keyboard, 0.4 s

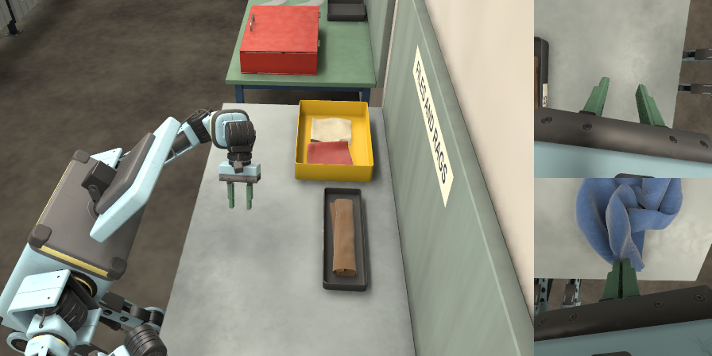R -266 1177 590, 5 100 -2, 17 -3 -98, 2. L -103 1051 1102, -2 91 -42, -98 7 20, 41. Base. Camera 1276, -2 65 76, 100 3 0

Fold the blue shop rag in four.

R> d22 r72 w26 k1 e12 l6 x2
